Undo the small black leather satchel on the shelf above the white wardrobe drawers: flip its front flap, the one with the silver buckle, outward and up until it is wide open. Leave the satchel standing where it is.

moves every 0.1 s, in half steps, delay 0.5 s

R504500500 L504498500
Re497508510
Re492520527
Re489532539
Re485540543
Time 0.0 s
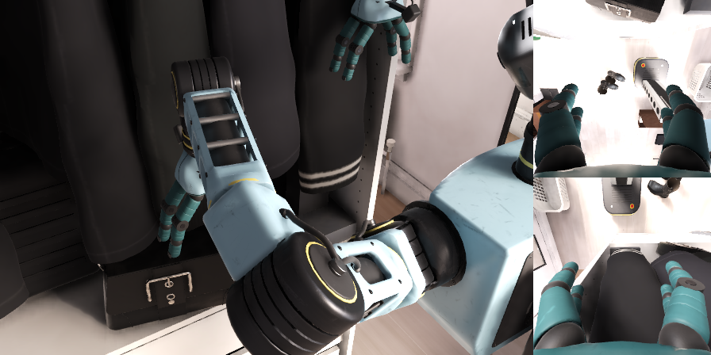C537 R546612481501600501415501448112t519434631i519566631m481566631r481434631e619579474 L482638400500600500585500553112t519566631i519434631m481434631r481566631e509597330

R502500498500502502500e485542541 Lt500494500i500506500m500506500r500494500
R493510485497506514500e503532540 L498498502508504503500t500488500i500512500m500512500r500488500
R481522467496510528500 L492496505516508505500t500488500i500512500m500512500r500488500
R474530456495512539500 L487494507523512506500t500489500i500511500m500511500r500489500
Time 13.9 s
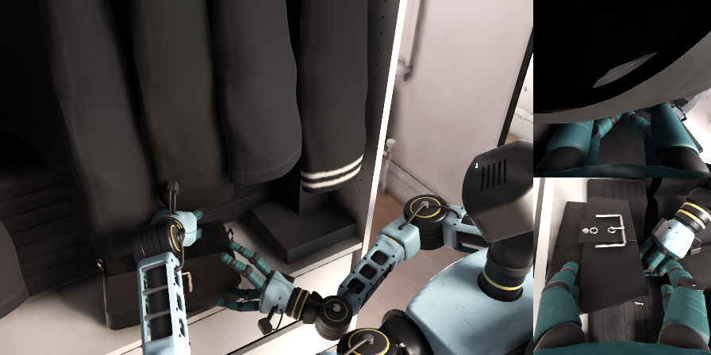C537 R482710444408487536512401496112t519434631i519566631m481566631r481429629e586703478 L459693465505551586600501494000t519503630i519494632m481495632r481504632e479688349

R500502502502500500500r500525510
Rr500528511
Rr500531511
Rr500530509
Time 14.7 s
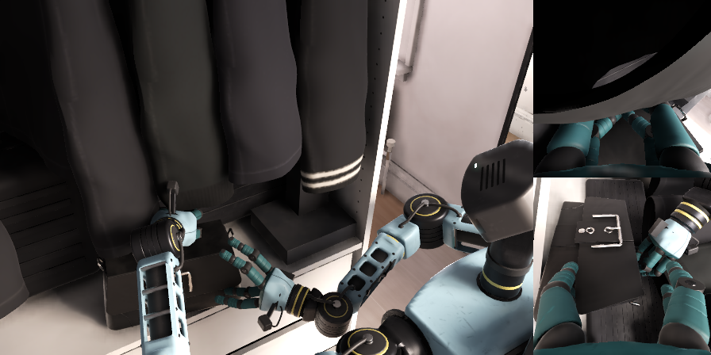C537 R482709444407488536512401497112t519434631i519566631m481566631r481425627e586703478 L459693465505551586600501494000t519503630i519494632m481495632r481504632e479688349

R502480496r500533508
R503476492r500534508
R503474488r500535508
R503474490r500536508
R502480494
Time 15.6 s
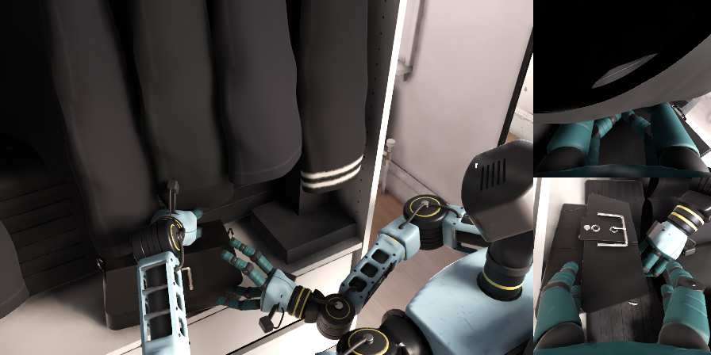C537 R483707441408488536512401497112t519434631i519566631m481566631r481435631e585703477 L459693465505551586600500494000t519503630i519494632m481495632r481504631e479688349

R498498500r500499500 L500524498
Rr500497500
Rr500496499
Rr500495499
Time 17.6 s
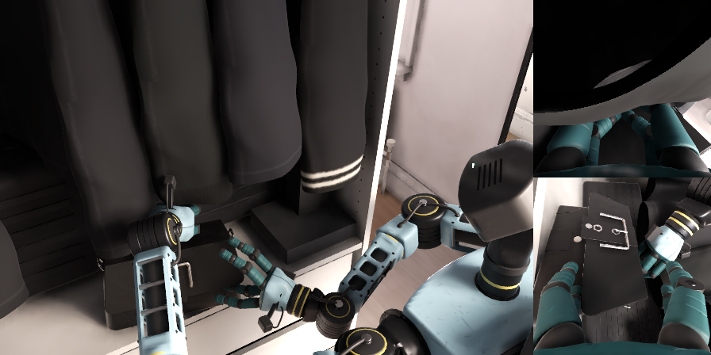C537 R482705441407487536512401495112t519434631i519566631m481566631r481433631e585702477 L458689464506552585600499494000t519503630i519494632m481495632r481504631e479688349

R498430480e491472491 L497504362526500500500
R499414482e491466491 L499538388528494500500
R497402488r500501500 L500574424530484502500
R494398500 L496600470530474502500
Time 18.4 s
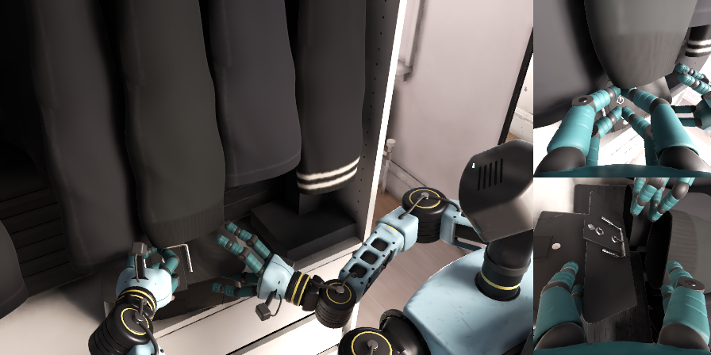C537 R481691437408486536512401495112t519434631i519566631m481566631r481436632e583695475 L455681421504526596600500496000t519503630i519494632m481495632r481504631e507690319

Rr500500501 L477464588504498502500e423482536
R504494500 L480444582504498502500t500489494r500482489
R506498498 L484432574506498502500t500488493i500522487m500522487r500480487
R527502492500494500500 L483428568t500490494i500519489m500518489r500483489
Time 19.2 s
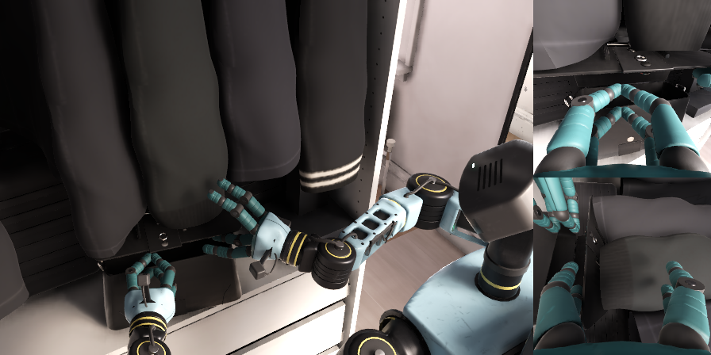C537 R479670440408487536512401495112t519434631i519566631m481566631r481433631e583686475 L449693434487504599599500513000t519504631i519494632m481494632r481505632e504701321

R584520497500486500500 L479478568
R580522502500488500500 L483488562t500472480i500543461m500542462r500458463
R579522506500488500500 L484492555
R573520506500490500500 L488498547
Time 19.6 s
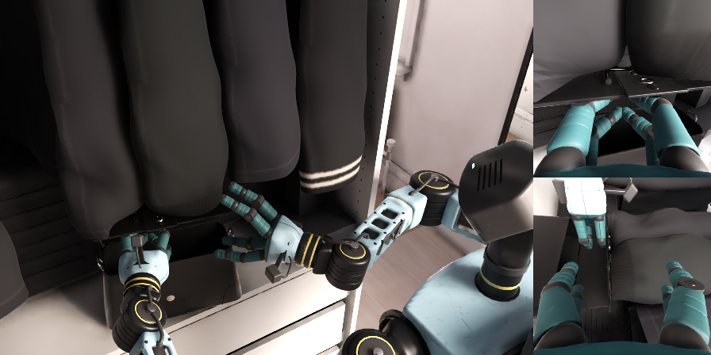C537 R484671438406487532512401495112t519434631i519566631m481566631r481434632e586688480 L445683445487502599599500513000t519505630i519494631m481495631r481505631e494695329

R565518509500490500500e545510537 L489502541
R545514506e530504522 L492502527r500459462
hold
Lt500476483i500539467m500538468r500463468
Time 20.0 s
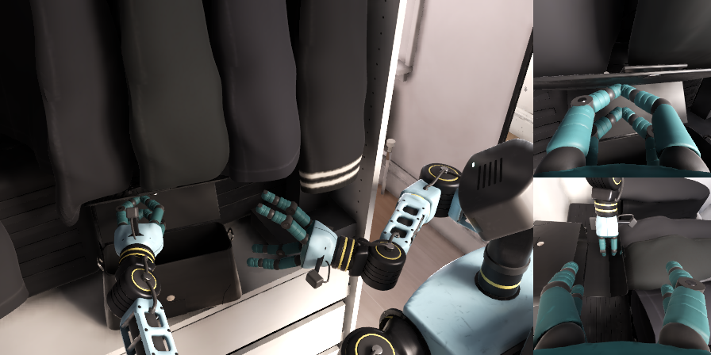C537 R499674436404486523513401496112t519434631i519566631m481566631r481434632e594690489 L441679457487502599599500513000t519503629i519495631m481495631r481504630e485691338

L504496500500500500500t500481488i500532476m500531477r500470477
L504498502t500487492i500524484m500523485r500478485
L504498502t500493496i500515491m500514492r500487492
Lt500500499i500505497m500504497r500496497
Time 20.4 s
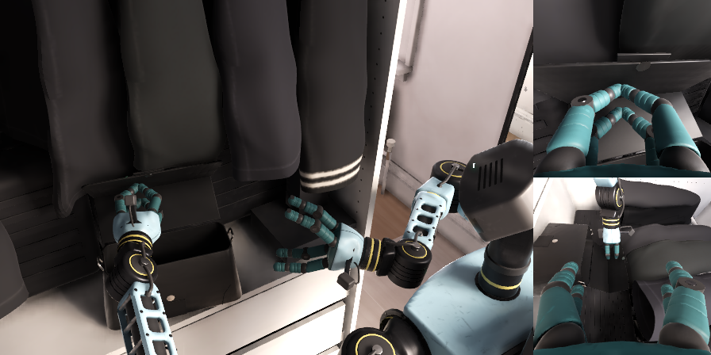C537 R511678438402486516513401497112t519434631i519566631m481566631r481434632e602692496 L438679466487502599599500513000t519503629i519495631m481495631r481504631e481690344

R504498500 Lt500501500i500503498m500502498r500498498
Li500502498
hold
hold
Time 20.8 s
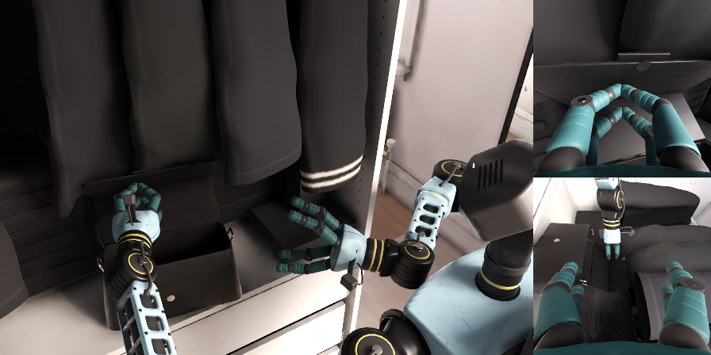C537 R512678438402486516513401497112t519434631i519566631m481566631r481434632e602692496 L438679466487502599599500513000t519504629i519494631m481495631r481505631e481689345

Li500503499r500497499
hold
hold
Lt500506500i500497500m500496500r500504500
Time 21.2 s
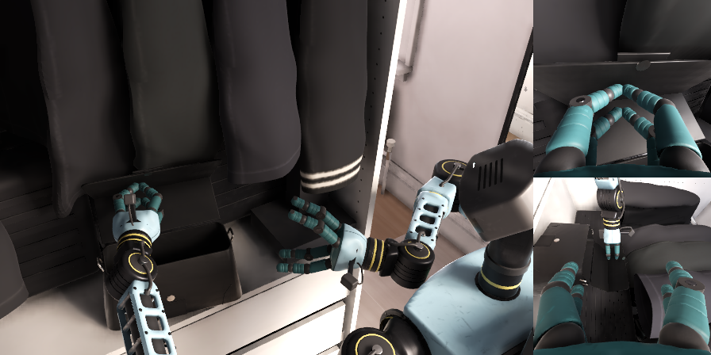C537 R512678438402486516513401497112t519434631i519566631m481566631r481434632e602692496 L438679466487502599599500513000t519507630i519494631m481493630r481506630e481689345

Lt500504500i500499499m500499499r500502499
Lt500500498i500503497m500503497r500497497
Lt500485492i500522486m500522486r500478486
Lt500475484i500534472m500535472r500465472
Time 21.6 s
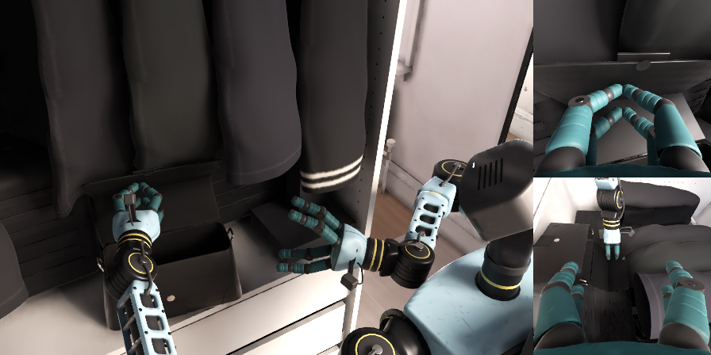C537 R512678438402486516513401497112t519434631i519566631m481566631r481434632e602692496 L438679466487502599599500513000t519507630i519493630m481493630r481507630e481689345

Lt500476484i500533471m500534470r500466470
Lt500483489i500526480m500527479r500473479
Lt500489494i500518488m500519487r500481487
Lt500495497i500509494m500511493r500489493
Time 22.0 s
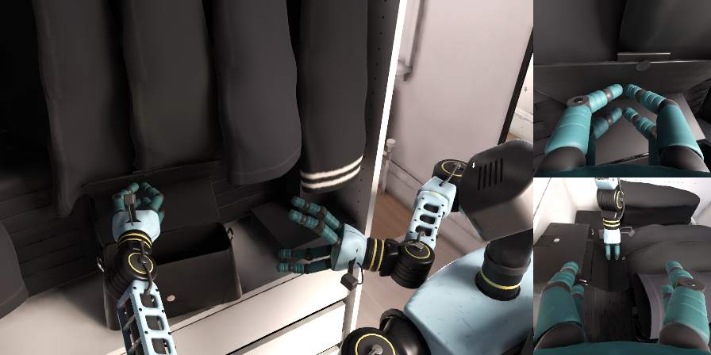C537 R512678438402486516513401497112t519434631i519566631m481566631r481434632e602692496 L438679466487502599599500513001t519510629i519493629m481493629r481508629e481689345

Lt500502501i500500499m500502499r500499499
Lt500506502i500494502m500495502r500505502
hold
Lt500501500i500499500m500500499r500499499
Lt500486493i500520488m500520487r500480487
Lt500474485i500534473m500534473r500466473
Lt500476485i500532473m500533472r500467472
Lt500483490i500524482m500526481r500475481
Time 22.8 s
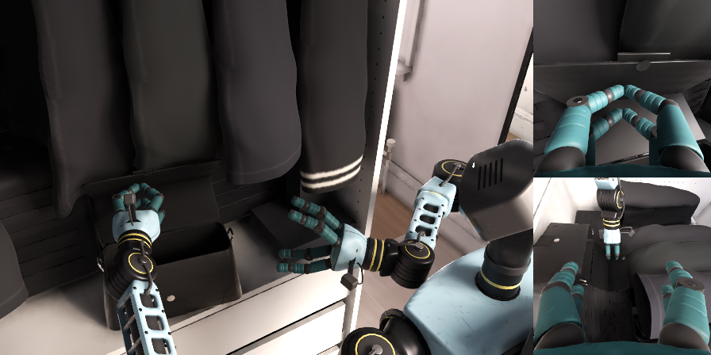C537 R512678438402486516513401497112t519434631i519566631m481566631r481434632e602692496 L438679466487502599599500513000t519510628i519495628m481493628r481507628e481689345

Lt500490494i500516489m500518488r500482488
Lt500496498i500508496m500509495r500491495
Lt500502501i500499501m500501500r500500501
L506502475t500506503i500492504m500494503r500506503
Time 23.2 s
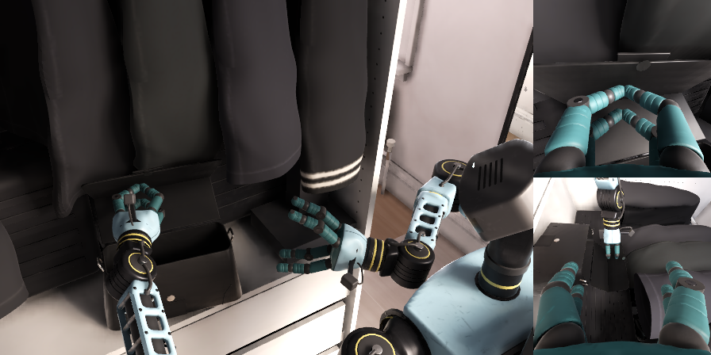C537 R512678438402486516513401497112t519434631i519566631m481566631r481434632e602692496 L438679466487502599599500513000t519507627i519497626m481495626r481505626e481689345

L513512435498500500500i500493503
L520520398t500507504i500491504m500491504r500509504
L523522380496500500500t500525507i500472508m500472508r500528508
L524522378t500546504i500449505m500450505r500550505
L523522382496502498500t500548498i500447499m500448499r500552499
L521524388496502498500i500464494
L522524392t500513495m500483494r500517494
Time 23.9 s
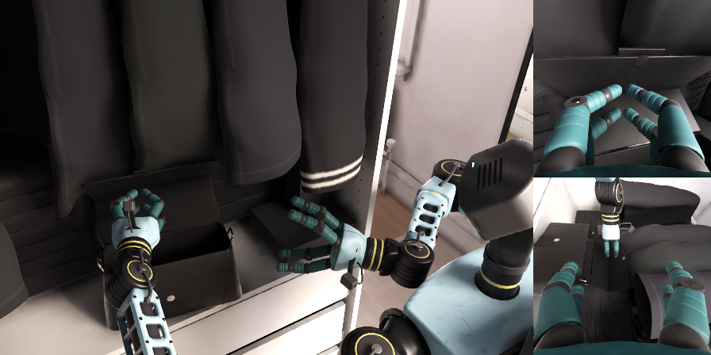C537 R512678438402486516513401497112t519434631i519566631m481566631r481434632e602692496 L439681460486502599599500514006t519513630i519491629m481490629r481510629e483690342

L520522396496502500500t500503498m500495497r500505497
L520520400i500498499
L519518408t500499500r500500499
L518518420498502500500i500501500m500501500r500499500
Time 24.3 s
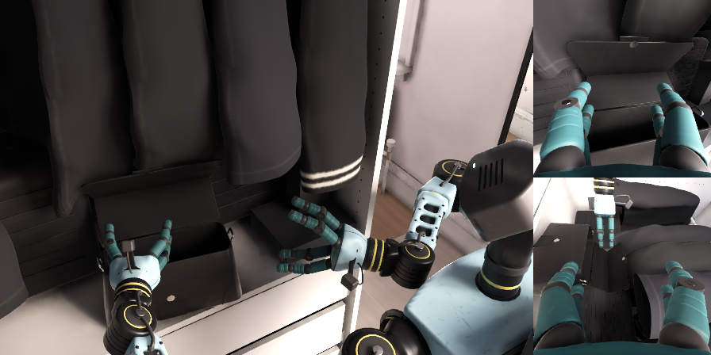C537 R512678438402486516513401497112t519434631i519566631m481566631r481434632e602692496 L442685439486504599599500514103t519561634i519442636m481442635r481559635e495694327

L513514441
L509508465
L505502486
Lm500501500r500499500
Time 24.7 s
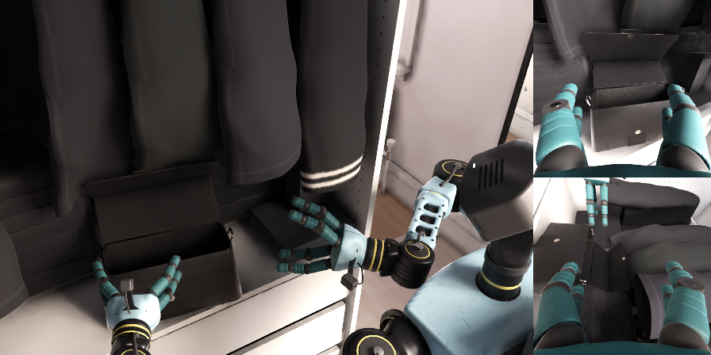C537 R512678438402486516513401497112t519434631i519566631m481566631r481434632e602692496 L445689421486506599599500514112t519568631i519432631m481432631r481568631e508699318

hold
hold
hold
hold
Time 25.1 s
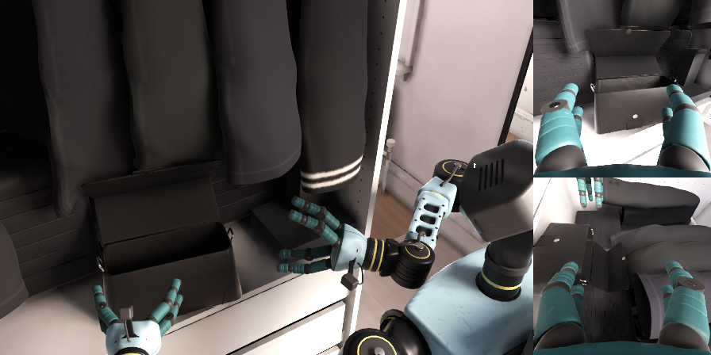C537 R512678438402486516513401497112t519434631i519566631m481566631r481434632e602692496 L446691412486506599599500514112t519567631i519434631m481433631r481567631e516701315

L504496500
hold
hold
hold
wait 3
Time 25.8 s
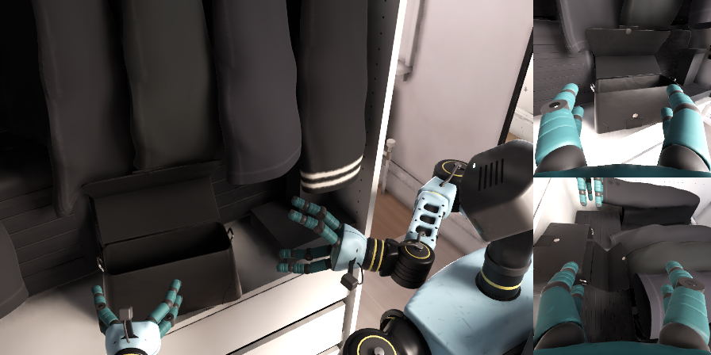C537 R512678438402486516513401497112t519434631i519566631m481566631r481434632e602692496 L446691412487507599599500513112t519567631i519434631m481434632r481566631e516701315

hold
hold
hold
hold
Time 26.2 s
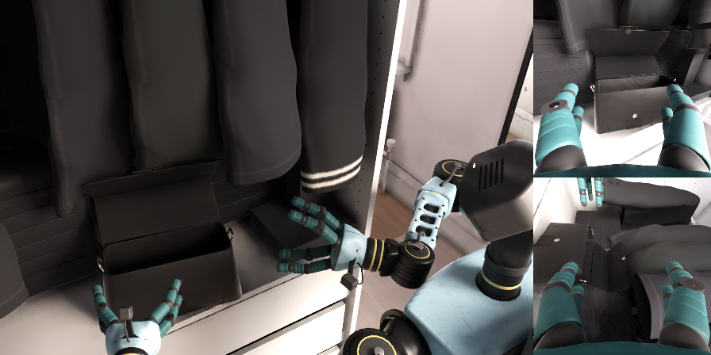C537 R512678438402486516513401497112t519434631i519566631m481566631r481434632e602692496 L447691412487507599599500513112t519567631i519434631m481434632r481566631e516701315

hold
hold
hold
hold
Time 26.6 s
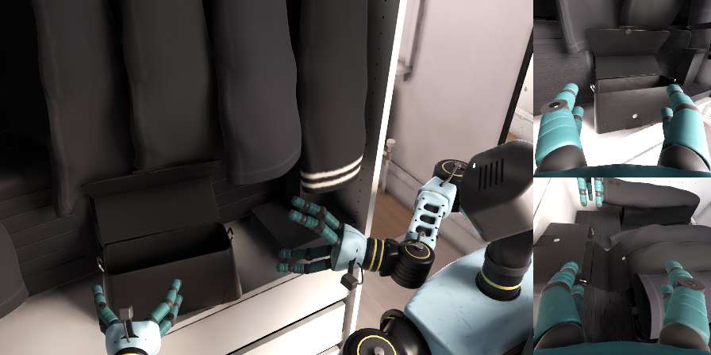C537 R512678438402486516513401497112t519434631i519566631m481566631r481434632e602692496 L446691412487507599599500513112t519567631i519434631m481434632r481566631e516701315

done
